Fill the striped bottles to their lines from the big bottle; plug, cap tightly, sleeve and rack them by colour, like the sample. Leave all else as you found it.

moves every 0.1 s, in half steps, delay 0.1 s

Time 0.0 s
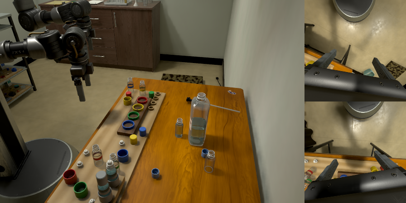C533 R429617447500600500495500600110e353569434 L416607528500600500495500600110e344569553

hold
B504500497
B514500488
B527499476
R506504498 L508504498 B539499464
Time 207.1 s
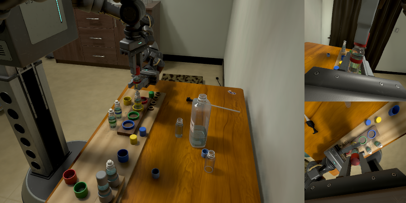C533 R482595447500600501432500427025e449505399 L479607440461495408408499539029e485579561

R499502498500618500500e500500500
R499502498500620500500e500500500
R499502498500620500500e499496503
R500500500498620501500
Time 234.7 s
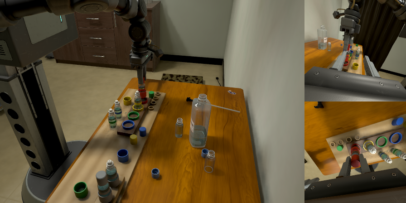C533 R486615465500600500468500405025e455520418 L480607497485500401401500515052e464563610

hold
R500504500
R499512498
R499520498
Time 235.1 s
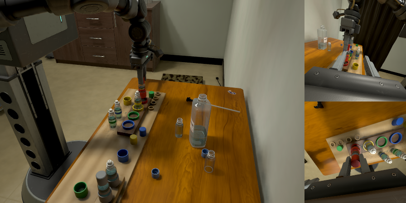C533 R486615465500600500468500405025e455520418 L480607497485500401401500515052e464563610

R499524498
R500524500
R500524500
R499518498
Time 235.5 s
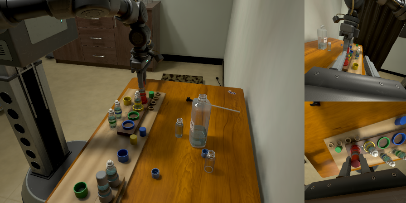C533 R486620465500600500468500405025e455523418 L480607497485500401401500515052e464563610

R499510498
R499504498
hold
hold
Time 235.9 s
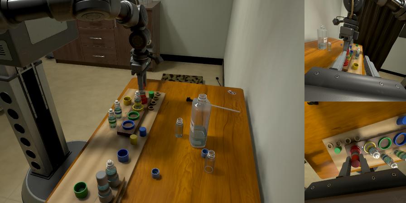C533 R486622465500600500468500405025e456525418 L480607497485500401401500515052e464563610

hold
hold
hold
R500502500500500500516
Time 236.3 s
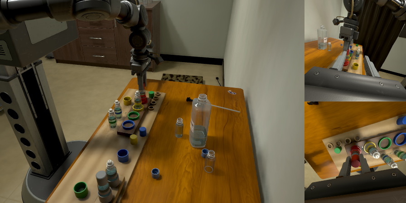C533 R486622465500600500468500405025e456525418 L480607497485500401401500515052e464563610

hold
hold
hold
hold
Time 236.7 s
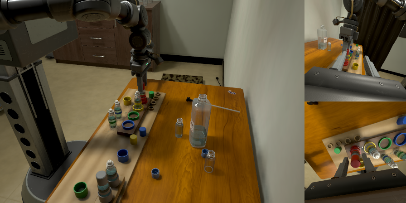C533 R486623465500600500468500405041e456525418 L480607497485500401401500515052e464563610

hold
R500490500
R500476500
R499452496500502500500
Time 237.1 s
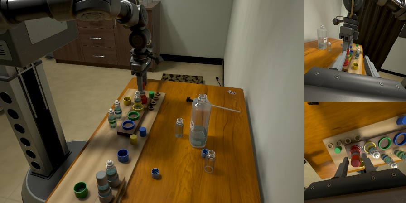C533 R486622465500600500468500405041e456525418 L480607497485500401401500515052e464563610

R496428491500508500500
R492422479500524500505e488442473
R485436461501548502500
R480470448501564502500
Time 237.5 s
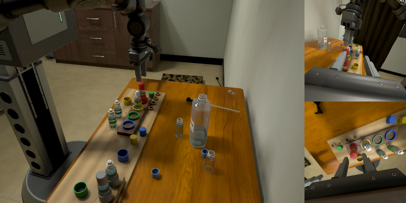C533 R485608462500600500458500409046e454516415 L480607497485500401401500515052e464563610

R480508441501570502500
R484534451500558500500
R491536469500536500500
R495526487498516501500
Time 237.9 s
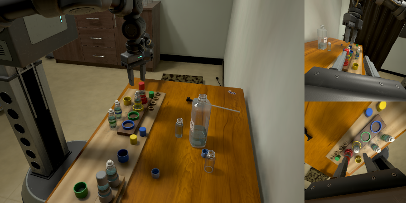C533 R481610451500600501424501435046e453518402 L480607497485500401401500515052e464563610

R497512497498506501500
hold
hold
R500500500
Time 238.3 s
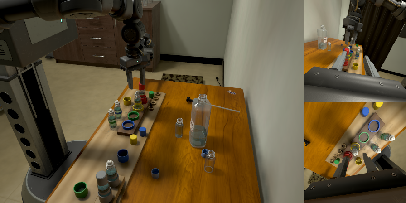C533 R481612451500600500421500439046e453521401 L480607497485500401401500515052e464563610

hold
hold
hold
hold
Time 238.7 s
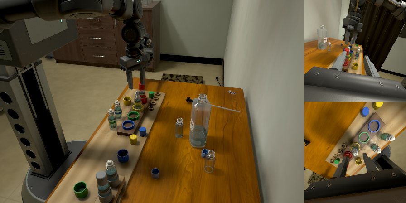C533 R481612451500600500421500439046e453521401 L480607497485500401401500515052e464563610

R500510500
R500522500
R498544501
R498560501
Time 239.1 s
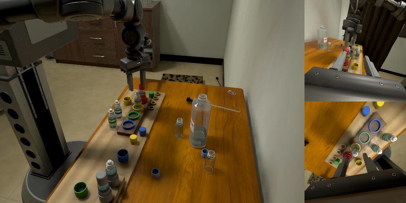C533 R481615451500600500421500439046e454522401 L480607497485500401401500515052e464563610

R500566500
R500562500
R498544501
R497526499
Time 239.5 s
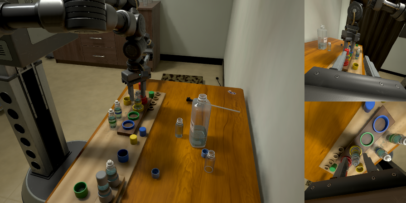C533 R481628451499600500421500439046e455531403 L480607497485500401401500515052e464563610

R500510500
hold
hold
R500500500500500500478
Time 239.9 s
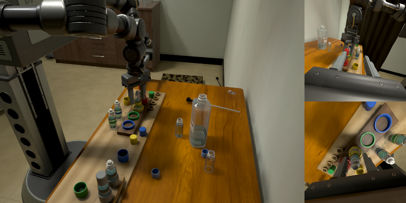C533 R481630451500600500421500439046e455534403 L480607497485500401401500515052e464563610

hold
hold
hold
L499500498
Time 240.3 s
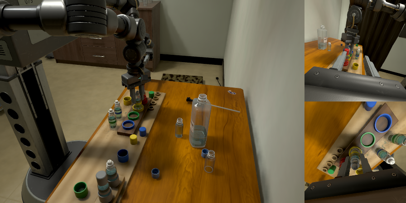C533 R481630451500600500421500439030e455534403 L480607497485500401401500515052e464563610

L500500487
R500496500 L498500473
R499484498 L495500446
R500466500 L493500424
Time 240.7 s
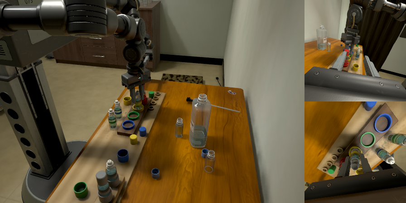C533 R481630451500600500421500439030e455534403 L480607494485500401401500515052e465564609

R496436506e496448500 L491500407
R490412512 L491500401e543530433
R484402525 L488498400e542530429
R478408534e489428517 L487498404e535530429
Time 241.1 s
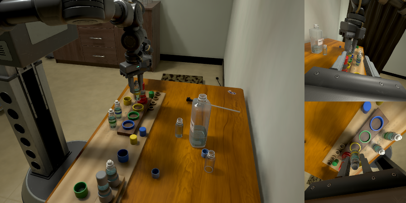C533 R480616453500600500421500439030e454525403 L478607475485500401401500515052e472570598

R480430531e489434521 L488500411e530530431
R487454522e491452516 L490500423e524524438
R493478511e495476508 L491500435e519520448
L492500450e512516459
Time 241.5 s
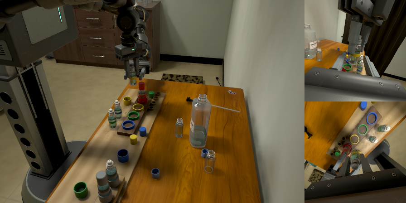C533 R476603458500600500421500439030e452512406 L476607458485500401401500515052e478576584

L494500466e508510471
L497500480e504506483
Le504502492
L499500498
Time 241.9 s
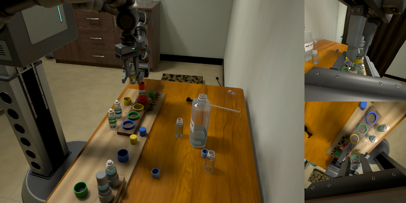C533 R476603458500600500421500439030e452511407 L475607451485500401401500515052e480578577

hold
hold
hold
L500500500500500500467
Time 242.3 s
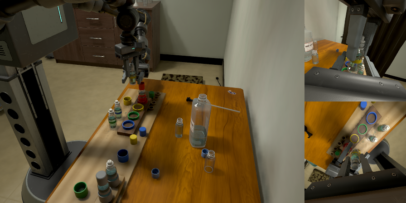C533 R476603458500600500421500439030e452511407 L475607451485500401401500515052e481578577

hold
hold
hold
hold
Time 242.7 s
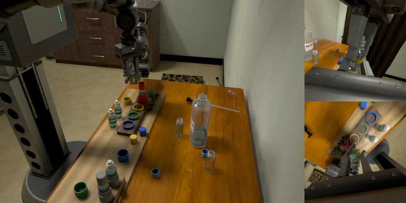C533 R476603458500600500421500439030e452511407 L475607451485500401401500515029e481578577

hold
hold
hold
hold
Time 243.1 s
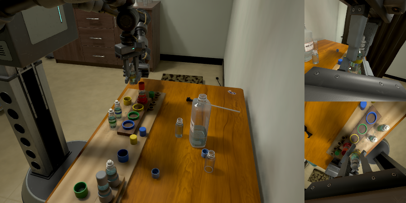C533 R476603458500600500421500439030e452511407 L475607451485500401401500515029e481578577

hold
R500500500502500499511
hold
hold
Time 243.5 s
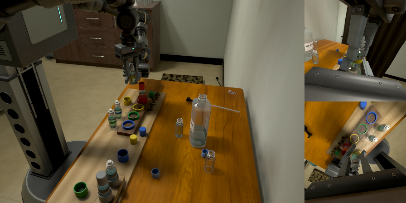C533 R476603458500600501421500439035e452511406 L475607451485500401401500515029e481578577

hold
R500492500
R500476500
R500450500
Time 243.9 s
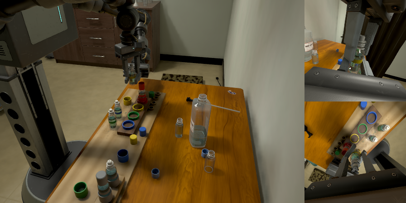C533 R476602458500600501421500439041e452511406 L475607451485500401401500515029e481578577

R498422501
R500406494500492500500e468414506
R500404483500480500500e459406498
R502426465500458500500e463428482
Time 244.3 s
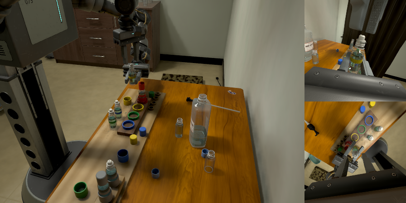C533 R476587458500600501423500436041e448501406 L475607451485500401401500515029e481578577

R501468446500436500500
R503514433500418500500
R504552426500410500500
R502574426500408500500
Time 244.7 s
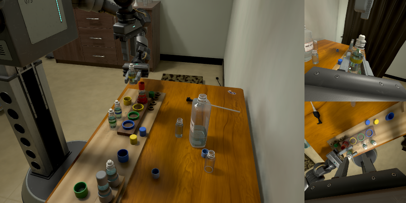C533 R477582447500600501460501408041e442491400 L475607451485500401401500515029e480578577

R502582426500406500500
R502582426499406498500
R504580426499406498500
R502580426500406500500
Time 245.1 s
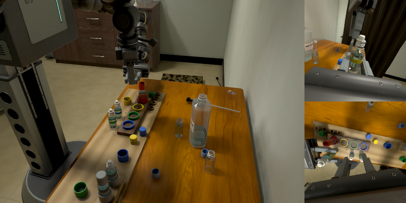C533 R477599432500600500523501403041e443498390 L475607451485500401401500515029e480578577

R502582426500406500500
R503580428501406497500e500562449
R503580428501406497500e499580441
R503580428500410500500e495580442
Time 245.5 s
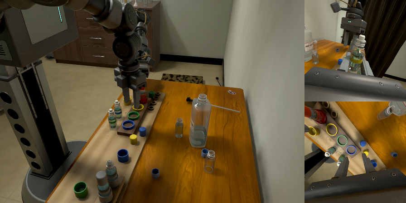C533 R478615418500600501578501437041e444507382 L475607451485500401401500515029e481578577

R503578433500416500500e495578453
R502566448499432498500e494558466
R501548468499454498500e494538479
R500528483499476498500e498528490
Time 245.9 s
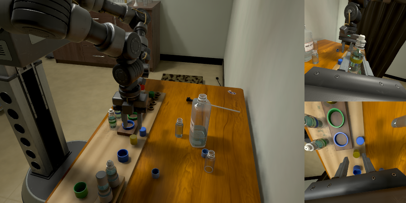C533 R478629406499600501598501481041e443522372 L475607451485500401401500515029e480578577

R500510494500490500500
hold
R500500500
hold
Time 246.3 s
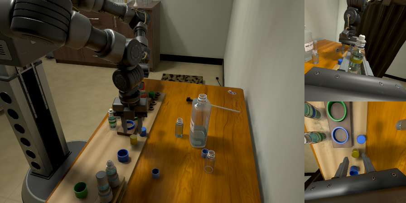C533 R478632404500600501600500492041e442526370 L475607451485500401401500515029e480578577

hold
R500510500
R500524500
R500540500
